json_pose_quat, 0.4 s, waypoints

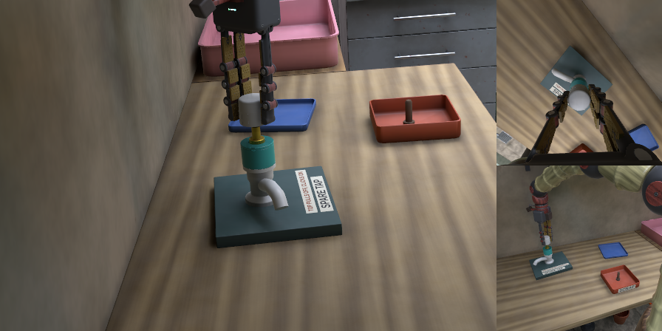R 691 462 172, 1 1 -100, 89 -45 0, 41. Camera 341 1535 559, 30 -87 -39, -95 -29 -9
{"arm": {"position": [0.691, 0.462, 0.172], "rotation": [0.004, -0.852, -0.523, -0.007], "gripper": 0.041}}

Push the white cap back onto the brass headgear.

{"arm": {"position": [0.691, 0.462, 0.157], "rotation": [0.003, -0.854, -0.520, -0.005], "gripper": 0.033}}
